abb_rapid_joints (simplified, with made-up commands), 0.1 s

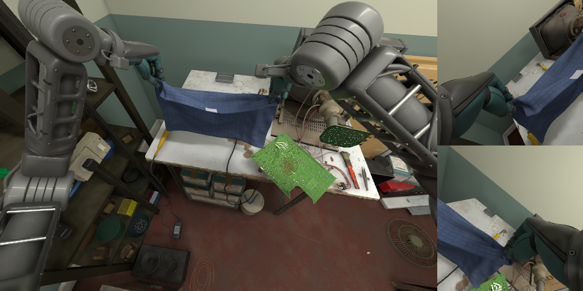R joints 93 31 -65 99 53 -95 57, 601 -89 1052, 18 -2 -98, 98 3 18, 0, tips 21 39 125, 21 53 126, 5 45 124, -13 47 122. L joints 67 37 -26 100 51 -96 15, 615 243 1052, 20 -1 -98, -94 29 -19, 0, tips 15 -40 125, 22 -53 126, 5 -48 124, -13 -47 121. Torso joints 166. Base. Head 8 55. Camera 231 10 1320, 57 8 -82, 14 -99 0
T_ROB_R: MoveAbsJ [92.9,30.7,-64.6,99.4,53.1,-94.6,56.6], v10, fine, tool0;
T_ROB_R: g_MoveTo 0.0;
T_ROB_R: Set_thumb [21.5,38.7,124.9];
T_ROB_R: Set_index [21.4,52.8,126.4];
T_ROB_R: Set_middle [4.6,44.7,123.6];
T_ROB_R: Set_ring [-12.9,46.7,122.0];
T_ROB_L: MoveAbsJ [66.9,36.8,-26.1,100.1,51.0,-95.8,15.3], v10, fine, tool0;
T_ROB_L: g_MoveTo 0.0;
T_ROB_L: Set_thumb [15.0,-40.4,124.6];
T_ROB_L: Set_index [21.6,-53.0,126.4];
T_ROB_L: Set_middle [5.3,-48.1,124.0];
T_ROB_L: Set_ring [-12.7,-47.2,121.5];
Set_torso [166.3];
Set_base [0.0,0.0,0.0];
Set_head [8.0,55.0];

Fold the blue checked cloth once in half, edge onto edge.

T_ROB_R: Set_thumb [22.2,84.1,95.8];
T_ROB_R: Set_index [17.5,21.4,108.9];
T_ROB_R: Set_middle [5.2,35.2,117.7];
T_ROB_L: Set_thumb [21.6,-85.2,96.1];
T_ROB_L: Set_index [18.1,-23.0,110.1];
T_ROB_L: Set_middle [4.7,-37.6,117.1];
T_ROB_L: Set_ring [-12.7,-47.8,121.4];
Set_base [0.0,-0.1,0.0];
Set_head [8.1,55.0];
